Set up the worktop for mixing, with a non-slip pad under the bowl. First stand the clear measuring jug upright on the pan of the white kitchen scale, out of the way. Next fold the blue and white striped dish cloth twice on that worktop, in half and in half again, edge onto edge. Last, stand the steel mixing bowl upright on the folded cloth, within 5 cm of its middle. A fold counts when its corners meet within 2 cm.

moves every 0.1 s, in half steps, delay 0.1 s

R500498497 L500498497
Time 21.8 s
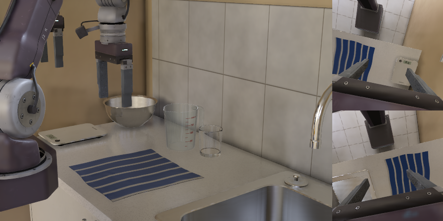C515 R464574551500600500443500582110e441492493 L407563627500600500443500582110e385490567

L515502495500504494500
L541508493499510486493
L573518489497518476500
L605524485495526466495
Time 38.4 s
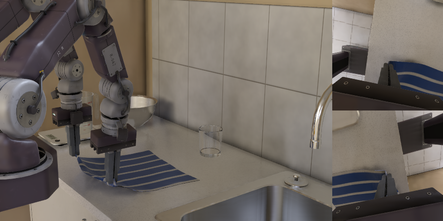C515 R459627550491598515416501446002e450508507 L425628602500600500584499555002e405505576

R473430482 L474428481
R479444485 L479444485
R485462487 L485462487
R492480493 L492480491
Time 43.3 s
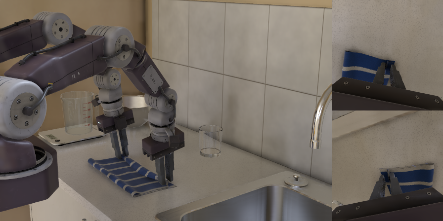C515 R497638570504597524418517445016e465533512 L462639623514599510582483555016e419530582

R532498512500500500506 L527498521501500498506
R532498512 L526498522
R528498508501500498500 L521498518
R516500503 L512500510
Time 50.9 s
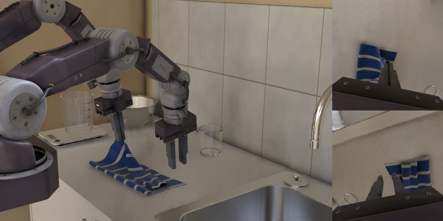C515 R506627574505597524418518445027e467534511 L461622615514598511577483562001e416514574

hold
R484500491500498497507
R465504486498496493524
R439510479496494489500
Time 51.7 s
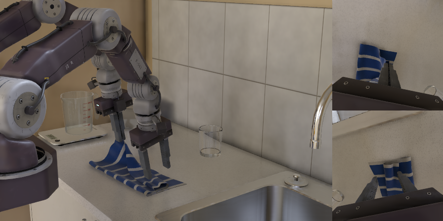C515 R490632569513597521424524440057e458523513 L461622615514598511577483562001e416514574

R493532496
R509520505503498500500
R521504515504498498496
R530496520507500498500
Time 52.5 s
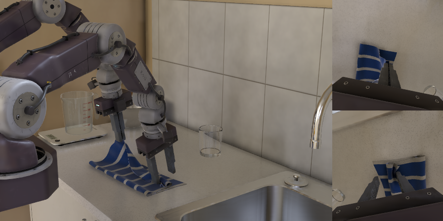C515 R497637576515595526426528439047e461531515 L461622615514598511577483562001e416514574

R541494532510498498500
R539492531508498497500
R533488526508500497500
R521472515
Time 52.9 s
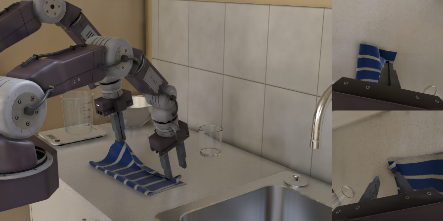C515 R506636583516593532427533440047e464539515 L462622615514598511577483562001e416514574

R507456504503500500497
R500452497
R498462496
R500478497
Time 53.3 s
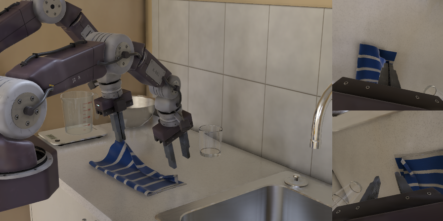C515 R508628584516593534427534441044e465536514 L462622615514598511577483562001e416514574

hold
hold
hold
R497498497
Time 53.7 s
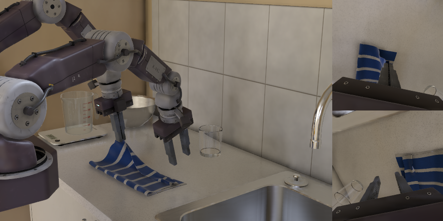C515 R508626584516593533427534441044e464535513 L462622615514598511577483562001e416514574

hold
hold
hold
R490508481495500506493
R477518462490500512478
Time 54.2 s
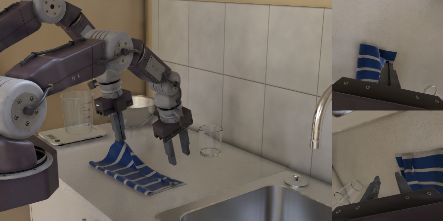C515 R508626584516593533427534441044e464535514 L462622615514598511577483562001e416514574

R463528442482500518500
R457536431478500523496
R465536443482500518500
R476532464490500512500
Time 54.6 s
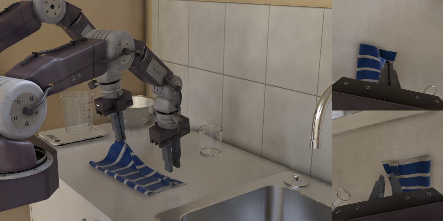C515 R501632574505597522424518438018e466535513 L462622615514598511577483562001e416514574

R489526482495500506500
R495522493499500502492
R500512500500500500500
R502502501500500500489
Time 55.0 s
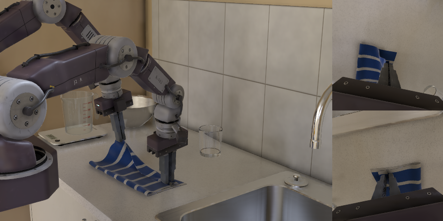C515 R498638570499598517423511437010e467538513 L462622615514598511577483562001e416514574

R503498500
R503498500
hold
hold
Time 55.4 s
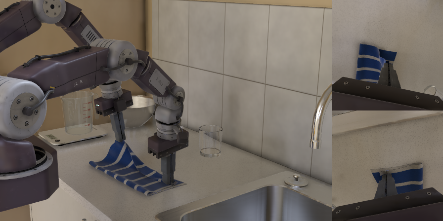C515 R499639570499599517423510437002e467540513 L462622615514598511577483562001e416514574

R500488497
R501474498
R507456501503500497500
R513446503507500495500
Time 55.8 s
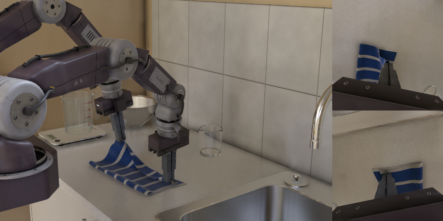C515 R499636571499598517423511437002e467539513 L462622615514598511577483562001e416514574

R515452505508500494500
R513466503507500495500
R507482501505500497500
hold
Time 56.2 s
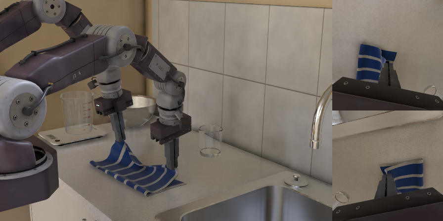C515 R502627572503598522423516438002e466532511 L461622615514598511577483562001e416514574

hold
hold
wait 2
R491486492 L489488491
R483474486 L479478485
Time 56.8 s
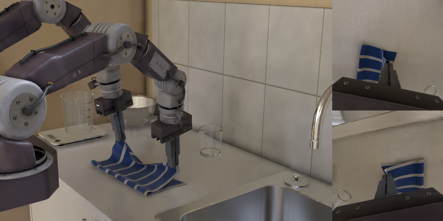C515 R502627572503597523423517438002e466531511 L462622615514598511577483562001e416514574

R471458475 L464464477
R462446467 L452454470
R456442462 L443452465
R452446461 L442458463
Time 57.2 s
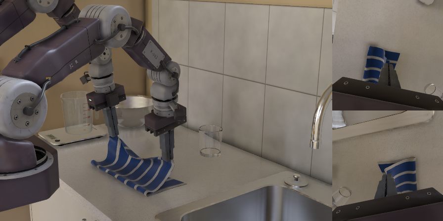C515 R497619568504597524423518438002e463519508 L455616611514598511577482562001e411505570

R449452458 L440466462
R450458460 L441472465
R459468465 L451480471
R471480475 L469488481
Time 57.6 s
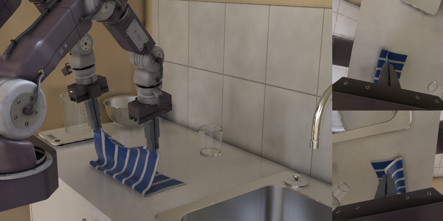C515 R487609560504597524424518438002e456505501 L443608604514598511577482562001e402495564

R494500495 L494504498
R515518510 L520518517
R533536523 L542534534
R542546531 L556544543
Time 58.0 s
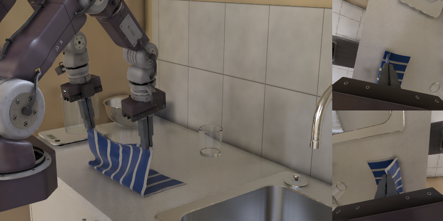C515 R485608558503597523424517438002e455504500 L440609603514599511577483562001e402495565

R545550533 L559548545
R545550531503500497500 L557548544
R543548529504500495500 L553548540
R543548529507500495500 L550550537
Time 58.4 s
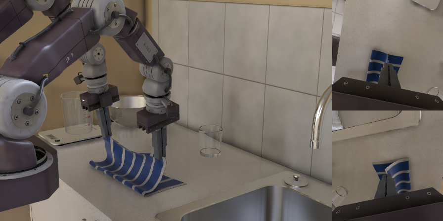C515 R494619565503597523424517438002e462516507 L452619613513599510577484562001e411507573

R543548529508500494500 L545552533
R540548527508500494500 L542552531
R536546523507500495500 L534548524
R528542516505500497500 L528544519
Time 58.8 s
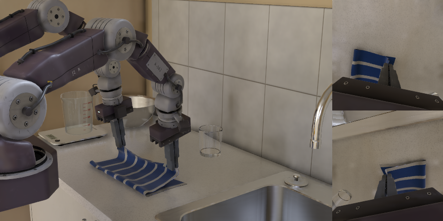C515 R503630572506596526424521438002e466530510 L462630621513599510577484562001e418522579

R519536511 L519536514
R512528508503500497500 L513528509
R506514502 L507514504
R501504498
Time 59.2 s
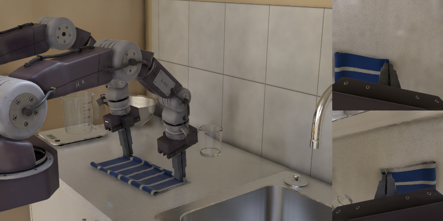C515 R508638575507596528425524439002e469541512 L467639625513599511577483562001e421533581

hold
R500498497 L498498496
hold
hold
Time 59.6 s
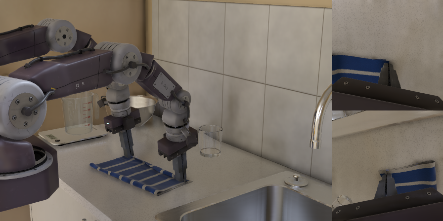C515 R508639575508596529425524439002e469542512 L467639625514598511577483562001e421534581

L498498499
R498494496 L497496497500498500500
R494484492500498500500 L492482491500496500500
R490468487 L486464483502494501500
R484448478499496502500 L477440472502490501500
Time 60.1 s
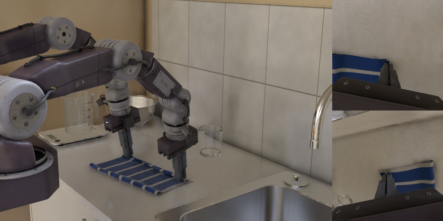C515 R508637575507596528425524438002e469540512 L466637624513598511575483563001e421532581

R478434473499494502500 L469424463500486500500
R474428469499492502500 L463418455499486502500
R472430468497494503500 L457424452497488503500
R470434464496496505500 L452432448496492505500
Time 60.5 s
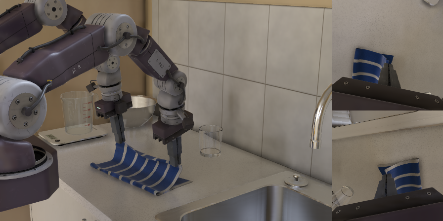C515 R503623570506596528428523435002e467526508 L460622616512598513569482570001e417516575

R467440461495498506500 L449440443492496506500
R463446460495500506500 L443452438491498508500
R462454462496500505500 L440462435491500508500
R462464462 L440478432492500509500
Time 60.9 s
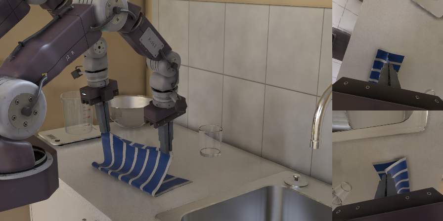C515 R496611562502597526427519434002e462512503 L449611605508599509568488572001e409501567

R462474465 L441492434492500509500
R471484472499500502500 L452500445492500506500
R480490480 L466502460493500505500
R489496491 L481502479
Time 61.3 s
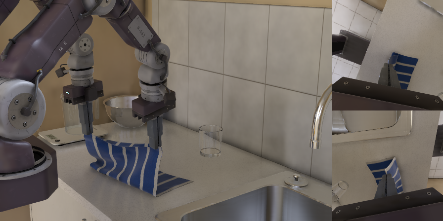C515 R490606556501597525427518434002e458503498 L438609592504600504569494573001e404494561

R495498496
L498498499499500502500
hold
hold
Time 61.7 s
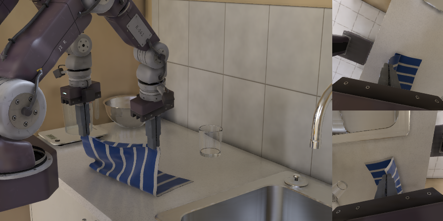C515 R489606555501597525427517434002e457502497 L437610591502600503569496572001e403494561

hold
hold
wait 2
R495498496 L497490495
R494496492 L494480492499500502500
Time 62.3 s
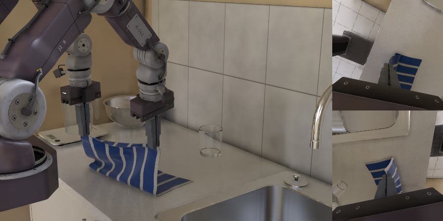C515 R489606555501597525427518434002e457502497 L437609591502600503569496572001e403494561

R488492487500502500500 L489466488497502503500
R486492483 L486462485497502503500
R484496481 L484474481497502503500
R485500484500502500500 L483494477497502503500
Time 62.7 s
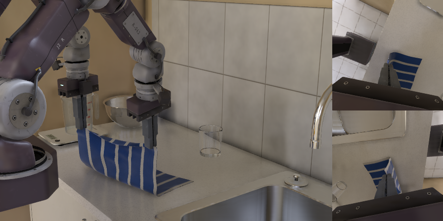C515 R486605552501597525427517434002e456500496 L434603589501600501570498572001e400491558

R488504487 L481514476
R489506488 L481528476
R489506488 L480536475
R488506487 L480534475
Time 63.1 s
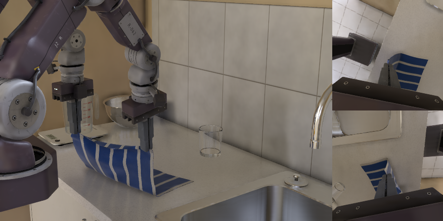C515 R484606550501597525426517435002e454499494 L431607584500600500570500571001e399490556

R489506488 L484526478
R494504492 L487518484
L492510491
hold
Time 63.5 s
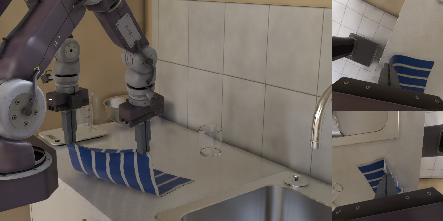C515 R482608548501597525426517435002e454498494 L428612580500600500570500571001e401491557

hold
hold
R497498497
hold
R497494495
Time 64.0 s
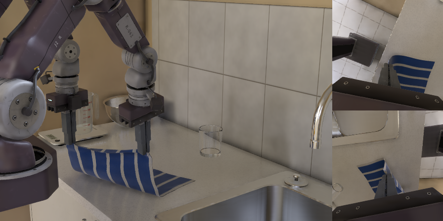C515 R482608548501597524426517435002e454498494 L428613580500600500570500571001e401491557

R497488492
R493480486500498500500
R487472481
R483476477
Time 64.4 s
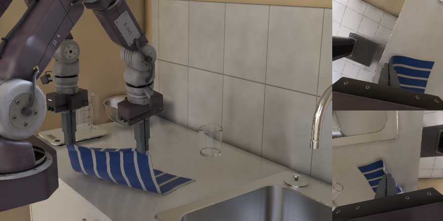C515 R482606547501597525426517435002e453496492 L428613580500600500570500571001e401491557

R481490476
R482506474
R482522474498498499500
R483530477
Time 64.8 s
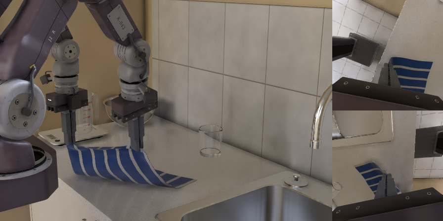C515 R478604542501597525427517434002e450493489 L428613580500600500570500571001e401491557

R480532477
R484526478
R486518483
R492512488
